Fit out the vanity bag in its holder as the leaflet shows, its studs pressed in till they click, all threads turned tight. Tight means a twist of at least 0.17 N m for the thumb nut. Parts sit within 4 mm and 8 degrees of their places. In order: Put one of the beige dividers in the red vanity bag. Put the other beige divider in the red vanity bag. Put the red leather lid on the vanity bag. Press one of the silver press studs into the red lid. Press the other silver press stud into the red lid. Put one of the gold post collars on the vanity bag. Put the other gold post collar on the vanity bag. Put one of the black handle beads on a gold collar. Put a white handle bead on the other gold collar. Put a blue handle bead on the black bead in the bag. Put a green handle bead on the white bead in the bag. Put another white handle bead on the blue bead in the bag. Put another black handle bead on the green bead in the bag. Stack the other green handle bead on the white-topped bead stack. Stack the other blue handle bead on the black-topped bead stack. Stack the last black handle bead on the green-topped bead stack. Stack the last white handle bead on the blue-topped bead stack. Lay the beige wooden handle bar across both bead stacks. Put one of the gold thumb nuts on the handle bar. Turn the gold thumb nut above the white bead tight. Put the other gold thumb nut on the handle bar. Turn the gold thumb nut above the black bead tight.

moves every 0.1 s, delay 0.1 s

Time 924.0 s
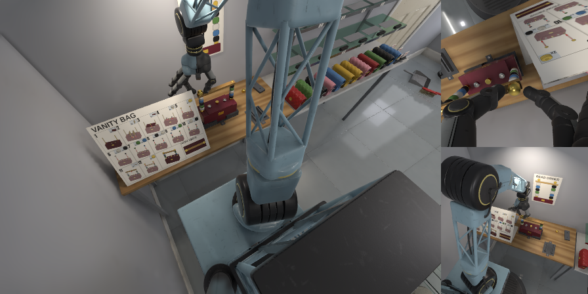C560 R478641409500600500400500490031t500472676i530624657m500526678r470625657e522506325

R500501500500502500500t500506500m500495500
R500501500500504500500m500495500
R500501500500505500500t500506500m500495500
R499500500500507500500t500506500m500495500
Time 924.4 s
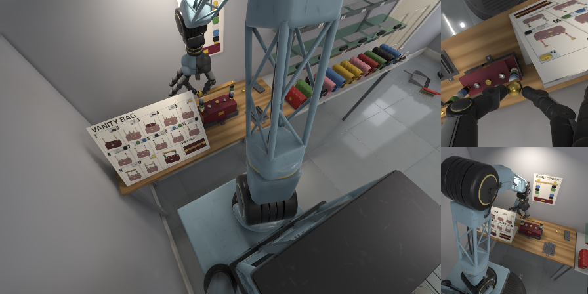C560 R478642409500600500400500494022t500476676i530623659m500522678r470625657e521506325

R499500500500512500500t500502499m500498499
R500501500500521500500t500509496i500499500m500488495r500497503
R500501500500529500500t500516493i500496503m500477490r500493506
R500500500500537500500t500522490i500493506m500470485r500493506
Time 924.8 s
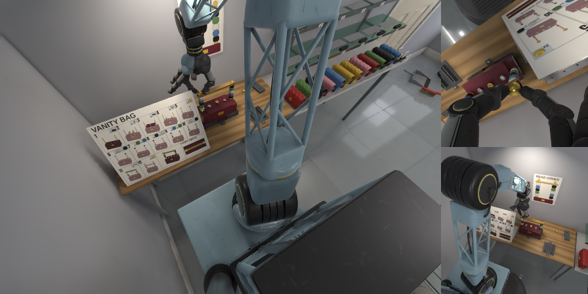C560 R478642409500600500402500518018t500478676i530621660m500520678r470624658e520506325

R500500501500542500500i500493505m500470486r500492506
R500500501500545500500i500495504r500492506
R500500500500545500500i500495503r500492506
R500500500500545500500i500494504r500492505
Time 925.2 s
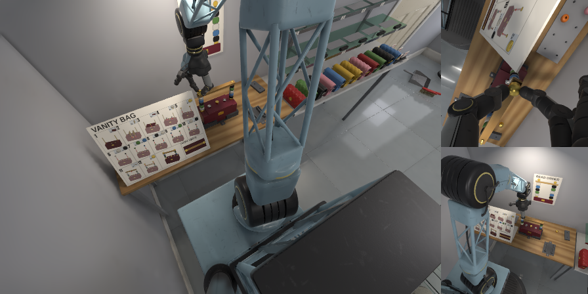C560 R478642409500600500424500565016t500479675i530612667m500519677r470615665e518506324

R500500500500545500500r500492505
R500500500500545500500i500494504r500492505
R500500500500544500500r500492505
R500500500500539500500
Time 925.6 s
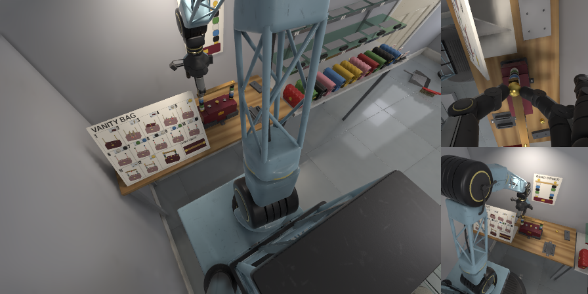C560 R478642409500600500488500599016t500479675i530605672m500519677r470605672e515506323

R500500500500523500500
Ri500501499
hold
Ri500500499
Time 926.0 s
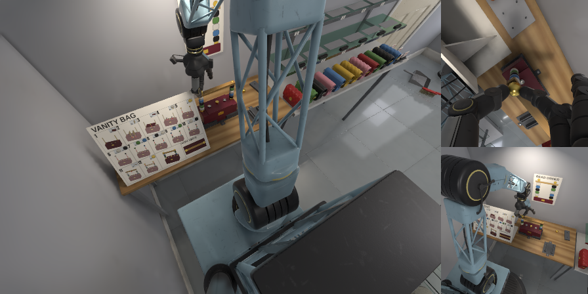C560 R478642409500600500516500599016t500479675i530603673m500519677r470600675e514506322

Rt500514495i500499500m500480492
R500499501500497500500t500503499m500495499
R500499501500492500500t500499500m500501500
R500499500500484500500i500501500
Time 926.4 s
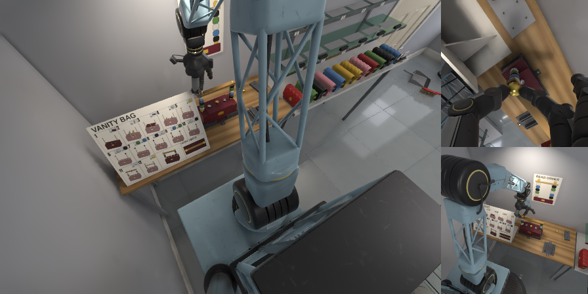C560 R478642410500600500513500599018t500478676i530603673m500519678r470600675e515506322

R500499500500476500500t500500499
R500499500500467500500t500500499m500501500
R500500500500460500500t500497500m500503500
R500500500500457500500t500496500m500505500
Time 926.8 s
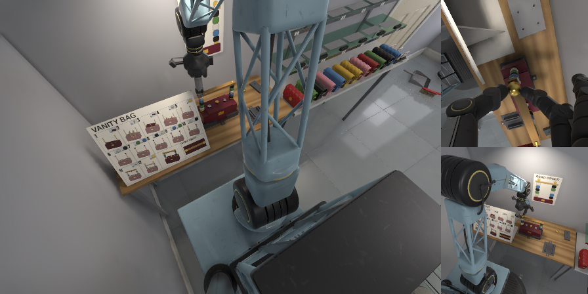C560 R478641409500600500474500597021t500477675i530604672m500521678r470600675e516505323

R500500500500456500500t500496500m500503500e509500505
R500500500500456500500i500507495m500502500r500509494
R500500500500456500500i500513491m500501500r500514491
R499500499500456500500i500514490r500519487
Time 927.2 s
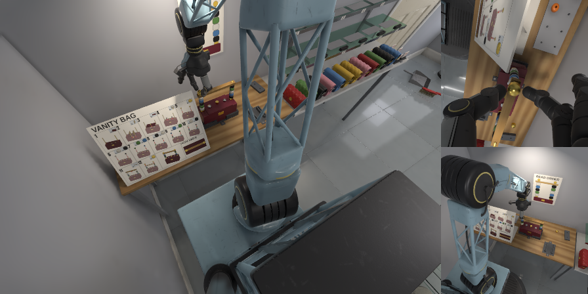C560 R478642409500600500426499568028t500473675i530605672m500524678r470601674e519506324

R500500500500457500500i500513490m500501500r500516489
R501500500500457500500i500509493r500511491
R500500500500462500500i500506495r500506495
R500500499500477500500i500503497r500504497
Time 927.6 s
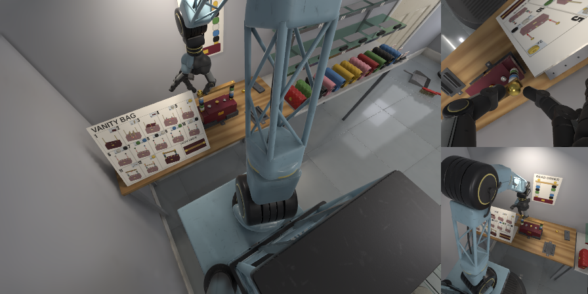C560 R478642409500600500400499503030t500472675i530622659m500525678r470622660e522506325

R500500500i500501499
Ri500503497
Ri500503497
Rt500501500i500503497m500498500
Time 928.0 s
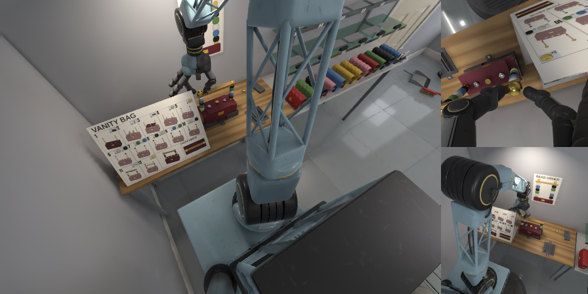C560 R478642409499600500401500490030t500472675i530622660m500525678r470623658e522506326

R500500500500502500500t500504500m500496500
R500501500500503500500
R499501500500504500500t500504500m500496500
R499501500500505500500t500504500m500496500
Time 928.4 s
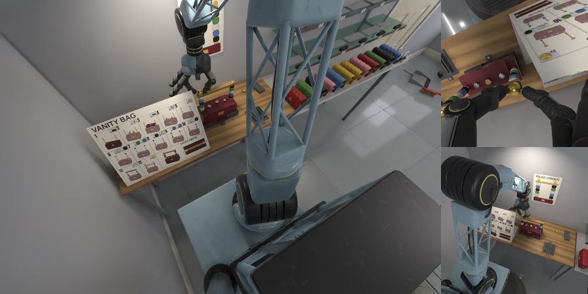C560 R478642409500600500400500493024t500475675i530621661m500522678r470623659e522506326

R500500500500508500500t500499500m500496500
R500500500500513500500m500496500
R500500500500522500500t500505499m500493498r500501499
R500500500500531500500t500513496i500500499m500482493r500498502
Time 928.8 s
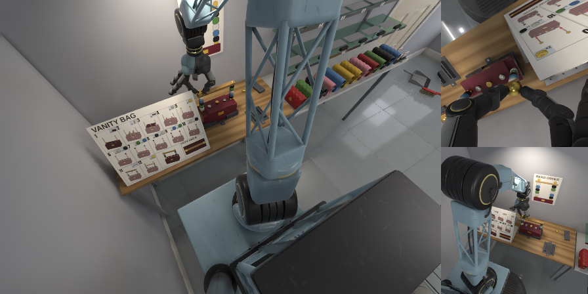C560 R478642409500600500400500505021t500475676i530621661m500520678r470623659e521506326

R501500500500539500500t500521492i500496503m500472486r500494505
R501500500500543500500t500520492i500493505m500471486r500491507
R500500500500544500500t500520492i500494504m500470486r500491507
R500500500499545500500i500497502r500494505
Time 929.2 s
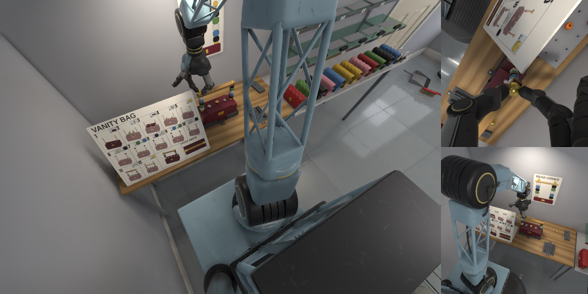C560 R478642409499600500421499561016t500478675i530611668m500518677r470614666e519506324

R500500500499545500500i500499500r500497502
R500500500500545500500
R500500500500545499500r500498501
R500500500500545499500r500497502
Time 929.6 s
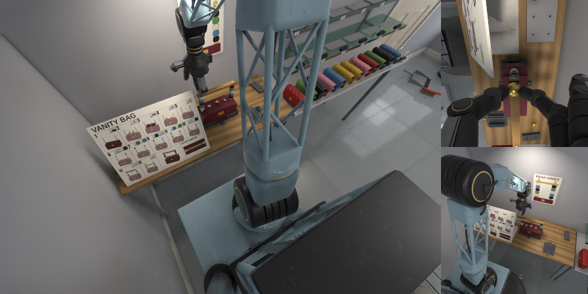C560 R478642409499600500475500597016t500478675i530603673m500518677r470609670e516506323

R500500500500536500500
R500500500500519500500r500496502
R500500500500506500500r500498501
hold
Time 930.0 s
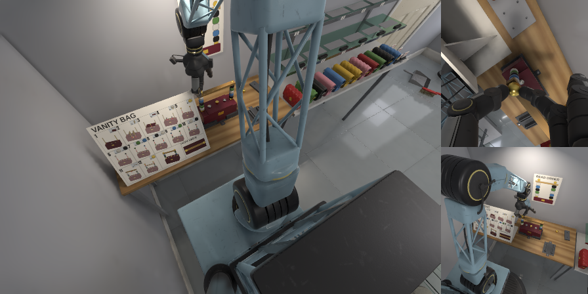C560 R478642410500600500517500599016t500478675i530602674m500518677r470604672e514506323

Rr500497501
R500500500500498500500t500511496i500503498m500483493r500498501
R500499500500496500500t500501500i500501500m500498500r500501500
R500499500500491500500t500499500m500501500r500502499
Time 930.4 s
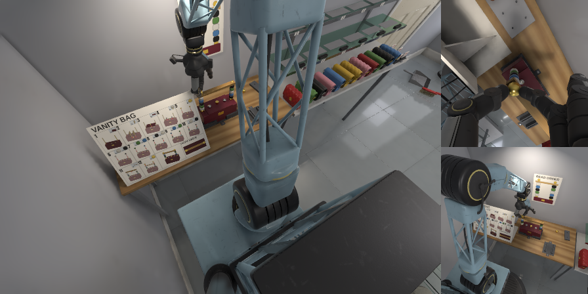C560 R478642410500600500515500599017t500478675i530602674m500518677r470602673e515506323

R500499500500483500500i500501499
R500499500500474500500t500499499m500500499
R500500500500465500500m500500499
R500500500500459500500t500495500i500502499m500505500r500504497
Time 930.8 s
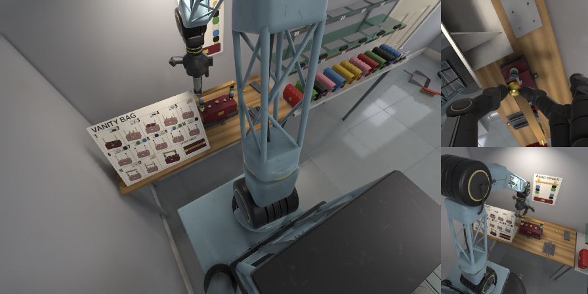C560 R478642409500600500486500599021t500476675i530602674m500520678r470604672e516506323

R500500500500456500500t500494500i500513492m500507500r500512492
R500500500499456500500t500495501i500515490r500515490
R500500500499456500500t500498500i500510493m500503500r500515489
R500500500500456500500i500506496r500510492
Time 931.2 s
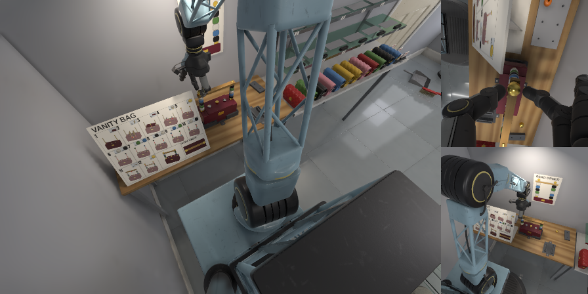C560 R478642409500600500436500577031t500472675i530612668m500526678r470614666e518506324

R500500499500457500500i500505495r500505495
R500500499500457500500i500505495r500505496
R500500500500456501500i500505496r500505496
R500500500500464501500i500505496
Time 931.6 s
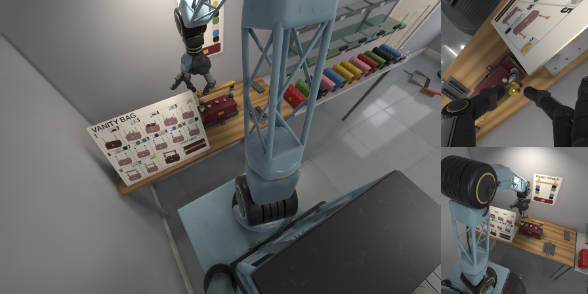C560 R478642409500600500401500515032t500471675i530616665m500526678r470621661e521506325

R500500500500481500500r500503497
R500500500i500505496
Ri500505496
hold
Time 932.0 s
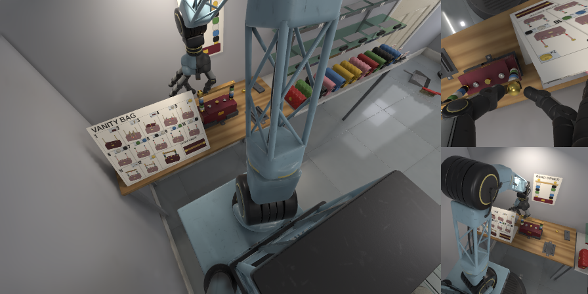C560 R478642409500600500401500490032t500471675i530621660m500526678r470624657e521506325

R500500500500501500500t500502501m500498501
R500501500500502500500t500504501m500496501
R500501500500503500500
R500501500500504500500t500505500m500494500
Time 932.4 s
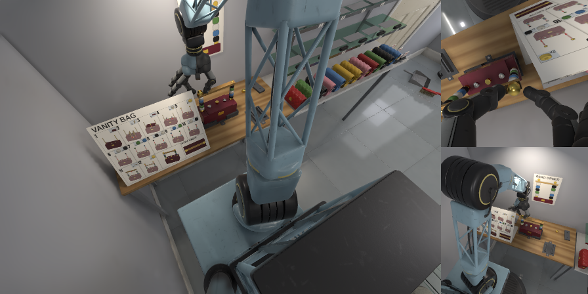C560 R478642409500600500400500491029t500473676i530624657m500525678r470625657e521506326

R500500500500506500500t500506500m500494500
R500500500500509500500t500506500m500494500
R500500500500515500500t500501499m500498499
R500500500500523500500t500508497i500497502m500488495r500497503
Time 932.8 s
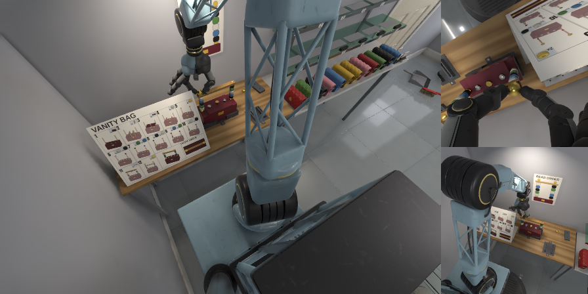C560 R478642409500600500400500503020t500477677i530625657m500520679r470625657e521506325

R500500500500532500500t500515493i500493506m500476489r500493506
R500500500500540500500t500521491i500493506m500468485
R500500500500544500500i500492506m500470485r500492506
R501500500500545500500t500521491i500492506m500470485r500492506
